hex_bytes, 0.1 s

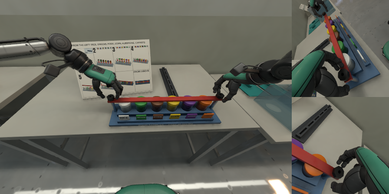R 338 293 319, 2 100 -1, 2 1 100, 45, tips 15 17 124, 24 77 126, 6 77 125, -10 40 64, -22 40 57. L -155 292 309, -2 100 0, -100 -2 -7, 45, tips 15 -17 124, 24 -77 125, 6 -77 125, -10 -41 64, -22 -40 57. Base. Head -2 34. Camera 411, 0 69 72, 100 -1 0

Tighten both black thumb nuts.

7FD8048018037F75E288580080080080080080080080080080080080E8008008008008008008008035D587D800800800800800800800800800800800800800800800800800800800800
